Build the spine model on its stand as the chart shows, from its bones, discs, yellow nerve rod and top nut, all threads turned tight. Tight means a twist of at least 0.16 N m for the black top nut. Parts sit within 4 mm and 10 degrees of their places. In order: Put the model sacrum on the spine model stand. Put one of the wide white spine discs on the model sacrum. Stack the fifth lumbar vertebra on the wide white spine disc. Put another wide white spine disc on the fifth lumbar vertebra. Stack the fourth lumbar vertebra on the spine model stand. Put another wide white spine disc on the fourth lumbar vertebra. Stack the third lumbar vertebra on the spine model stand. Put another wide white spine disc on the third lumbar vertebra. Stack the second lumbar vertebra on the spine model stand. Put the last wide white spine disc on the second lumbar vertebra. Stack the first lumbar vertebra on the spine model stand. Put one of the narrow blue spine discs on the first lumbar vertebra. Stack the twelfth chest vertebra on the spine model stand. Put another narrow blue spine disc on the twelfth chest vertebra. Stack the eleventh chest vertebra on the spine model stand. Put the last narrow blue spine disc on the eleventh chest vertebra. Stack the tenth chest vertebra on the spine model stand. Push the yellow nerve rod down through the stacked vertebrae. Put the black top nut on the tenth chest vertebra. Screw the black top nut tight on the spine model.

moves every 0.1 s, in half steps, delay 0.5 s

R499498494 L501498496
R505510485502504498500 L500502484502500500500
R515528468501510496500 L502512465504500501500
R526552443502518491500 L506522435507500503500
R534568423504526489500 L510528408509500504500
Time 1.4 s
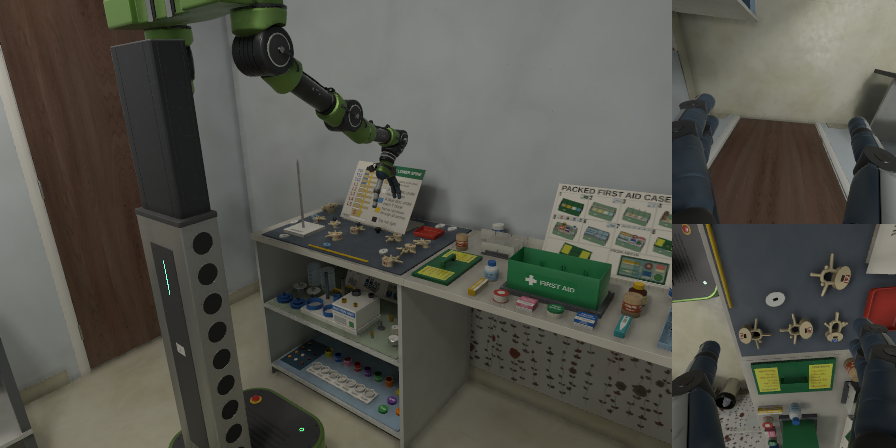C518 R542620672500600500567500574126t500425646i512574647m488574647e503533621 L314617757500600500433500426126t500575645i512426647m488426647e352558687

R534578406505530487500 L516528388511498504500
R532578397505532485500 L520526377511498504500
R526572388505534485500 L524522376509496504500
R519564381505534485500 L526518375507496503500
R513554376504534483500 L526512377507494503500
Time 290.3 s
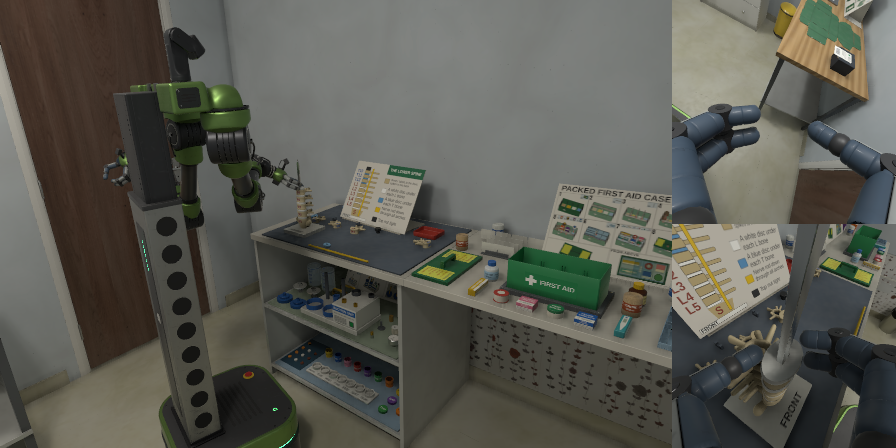C518 R455620748586547479487481403034t500472630i512522630m488525631e411607657 L257594713446559440416472547042t500530630i512472630m488471631e338634700

hold
R498498498
R494492499
R484484500
R463468500500498500500
R445454494500496502500
R447462473499490504500
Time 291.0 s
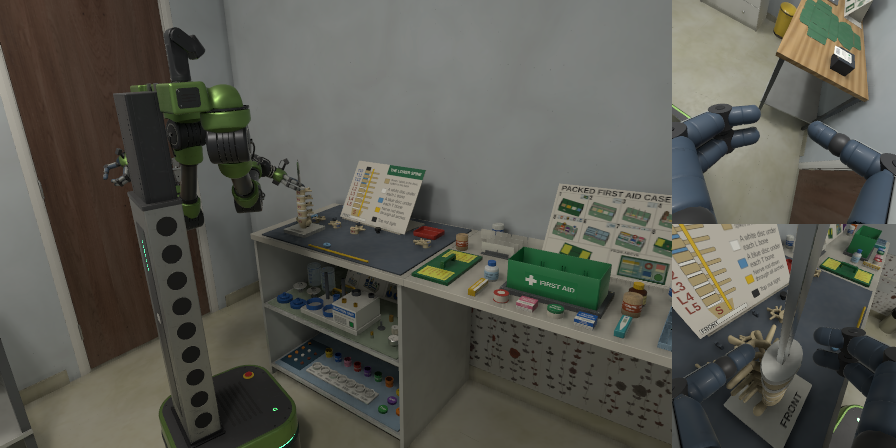C518 R455621748586547479487481403052t500464633i512534634m488534634e411607657 L257594713446559440416472547042t500530630i512472630m488471631e338634700

R464480449499486506500
R488500427499482506500
R506508415499478504500
R521514409499476504500
R534516406499472504500
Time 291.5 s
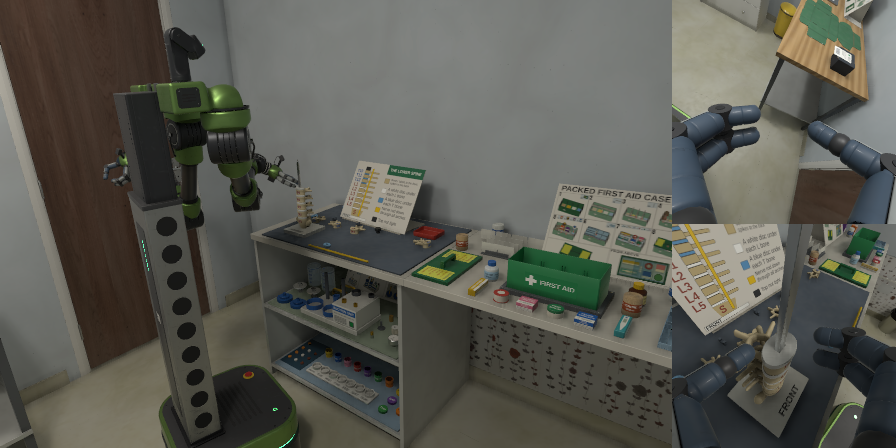C518 R449615748586547481489480403053t500464633i512534634m488534634e409606658 L257594713446559440416472547042t500530630i512472630m488471631e338634700

R556520410498468502500
R576526418498464502500
R596534436500460502500
R607542458502460502500
R609552482504462501500
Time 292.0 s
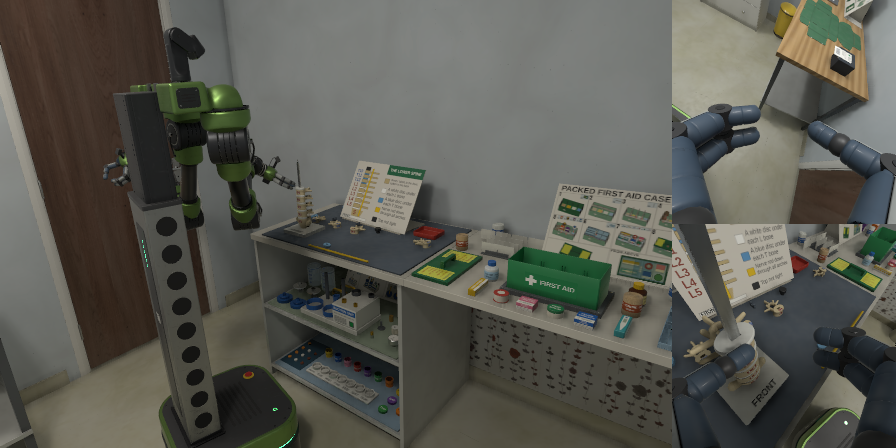C518 R448616733586551494505480402053t500464633i512534634m488534634e410619644 L257594713446559440416472547042t500530630i512472630m488471631e338634700

R605558501504462501500
R597566513503464503500
R591570521503466503500
R587570522501468504500
R586568520499468504500
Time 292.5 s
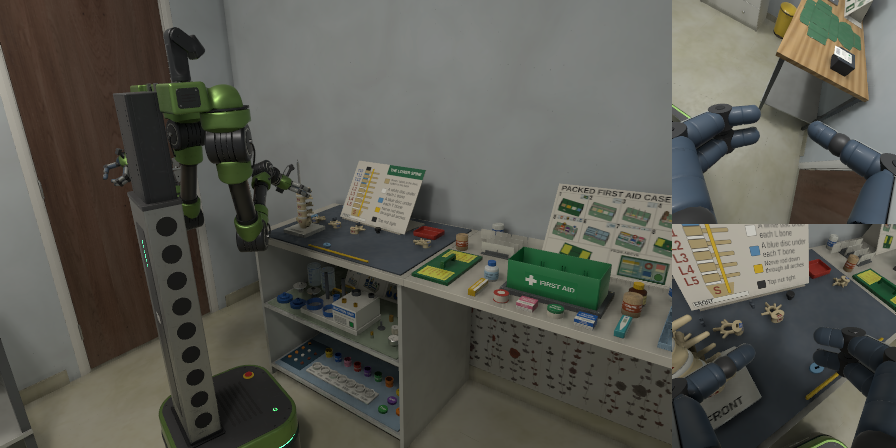C518 R463622721584553515529480406053t500464633i512534634m488534634e418632621 L257594713446559440416472547042t500530630i512472630m488471631e337634700

R584562516497468505500
R583558512497468503500
R580556511497468503500
R576556512498468502500
R567556514500474502500
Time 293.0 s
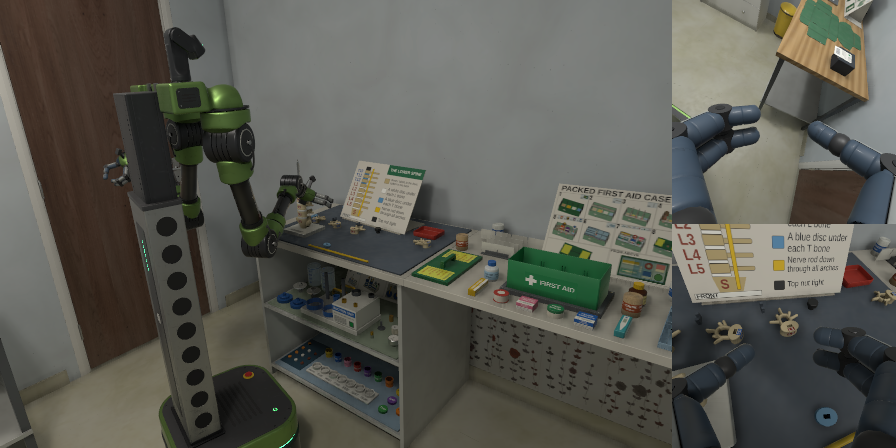C518 R485637724575554538554482418053t500464633i512534634m488534634e425635613 L257594713446559440416472547042t500530630i512472630m488471631e337634700

R553554515500482502500
R533540509
hold
R504506499
hold
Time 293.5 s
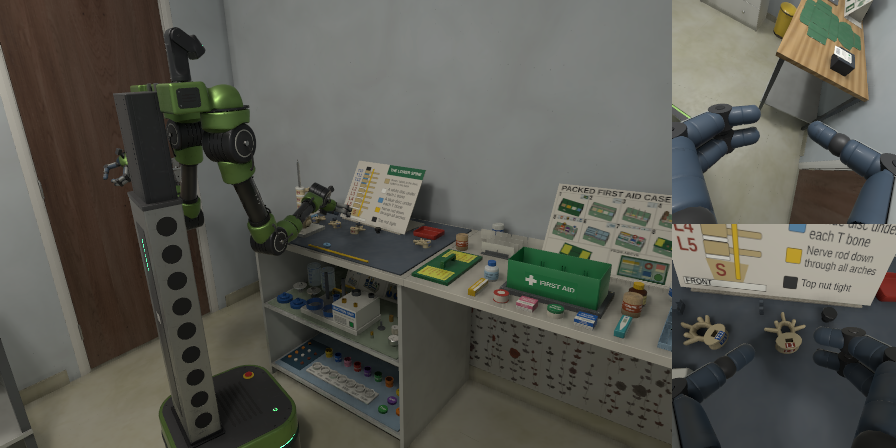C518 R501650728564557552572481433053t500464633i512534634m488534634e434633614 L257594713446559440416472547042t500530630i512472630m488471631e337634700

hold
hold
hold
hold
R500498500
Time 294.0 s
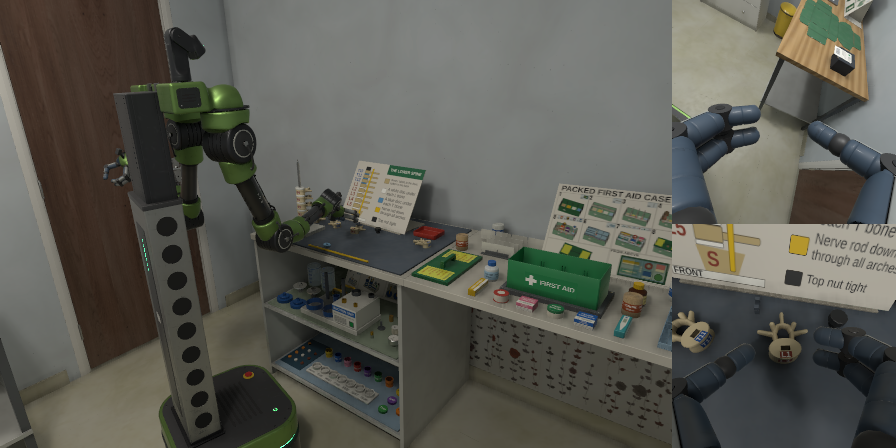C518 R507657730560557556576482437053t500464633i512534634m488534634e438631617 L257594713446559440416472547042t500530630i512472630m488471631e337634700

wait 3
R506518501500502500500
R515536505500504500500
R521550510
R523552513502504500500
R521548514
R517538511
